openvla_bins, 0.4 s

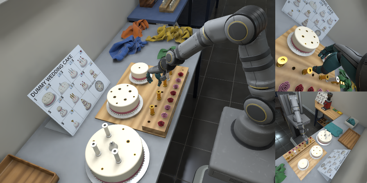R 84 -44 1047, 10 70 71, -77 -40 50, 36, tips 13 15 104, 20 63 105, 5 64 105. Base. Camera 902, -11 -70 -71

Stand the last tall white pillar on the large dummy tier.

162 82 180 131 157 155 114 128 128 128 128 128 128 128 128 128 128 128 128
